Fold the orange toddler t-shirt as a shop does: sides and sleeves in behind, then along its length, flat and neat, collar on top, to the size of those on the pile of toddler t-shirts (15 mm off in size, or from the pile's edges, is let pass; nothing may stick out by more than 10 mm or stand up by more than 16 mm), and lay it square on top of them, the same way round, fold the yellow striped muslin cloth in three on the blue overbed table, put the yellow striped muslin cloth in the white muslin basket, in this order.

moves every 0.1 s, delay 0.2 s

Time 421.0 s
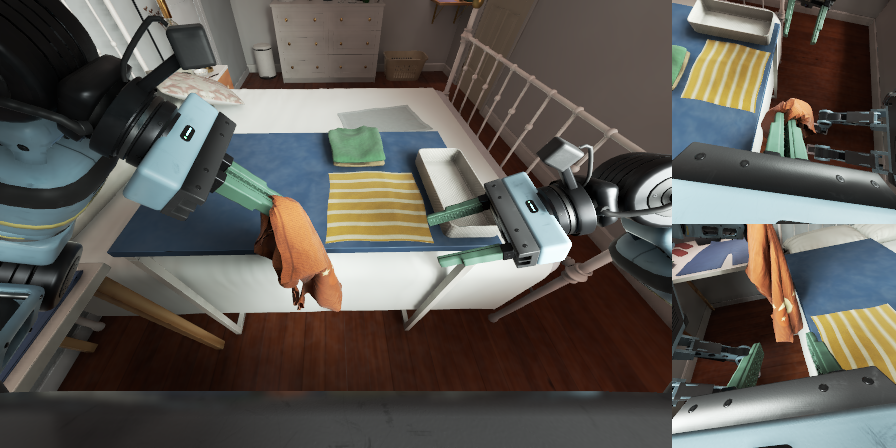C551 R537571298415553504500492600060e633577248 L484553299564576507501509400003e397568284 E500552

hold
hold
hold
hold
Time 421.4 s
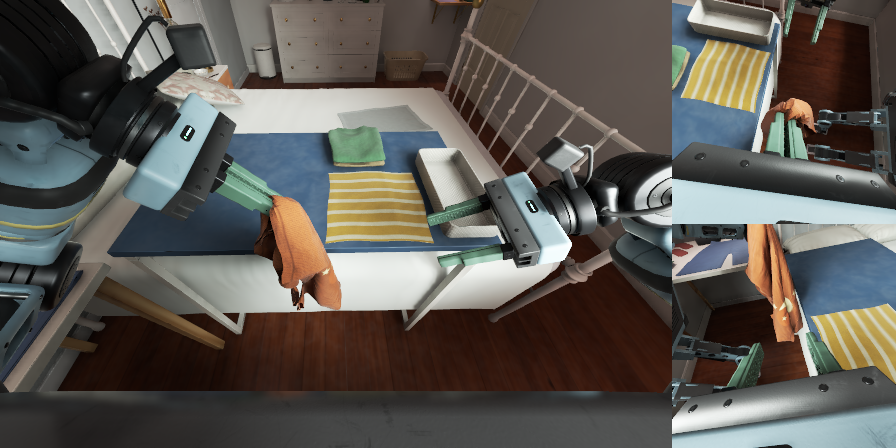C551 R537571298415553504500492600060e633577248 L484553299564576507501509400003e397568284 E500552

hold
hold
hold
hold
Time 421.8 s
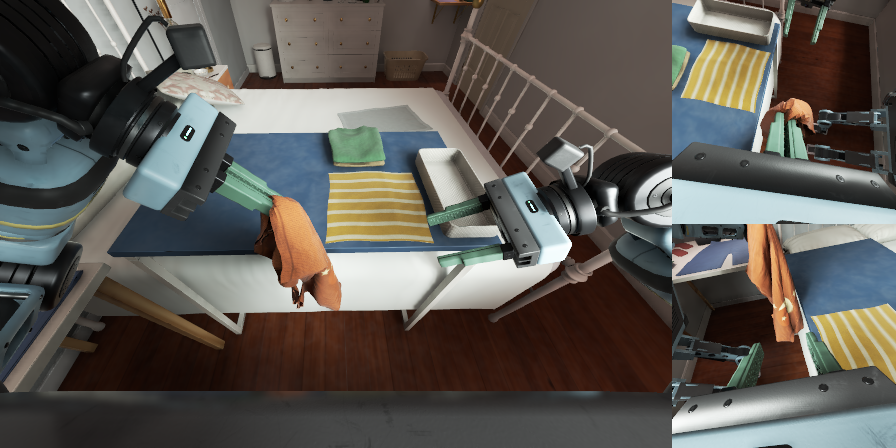C551 R537571298415553504500492600060e633577248 L484553299564576507501509400003e397568284 E500552

R501500500 L501500500500500504500
R503499501 L502501500499500508500e503483508
R506499501500500499500 L504502500499499511500e502474510
R506499501 L505503500499499513500e504469511
R507498501500500499500 L506503500498499515500e507466512
